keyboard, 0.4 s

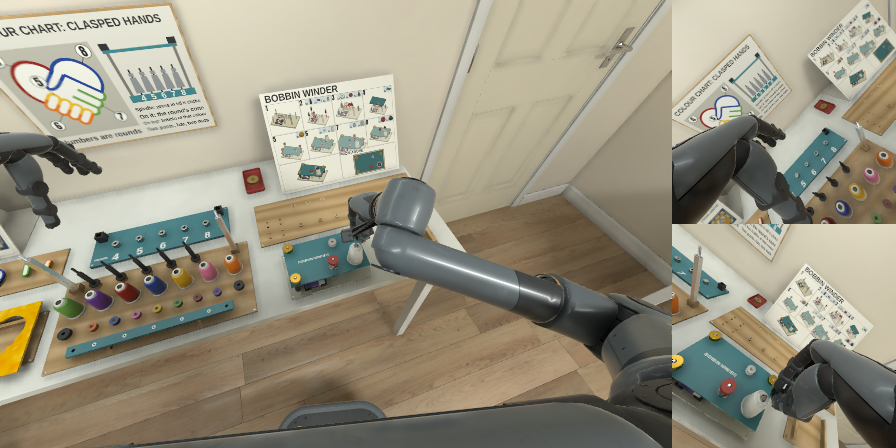R 54 488 359, 0 100 0, -30 0 95, 5, tips 17 34 124, 24 55 125, 6 55 125, -14 43 56. L -436 320 318, -1 100 0, 9 0 -100, 96, tips 17 13 122, 29 -106 123, 6 -107 125, -18 -107 121. Base. Head -5 52. Camera 645, 0 79 62, 100 0 0

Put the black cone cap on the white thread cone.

R> f3 s1 x5 thumb -1 -3 0 ring 0 -1 1
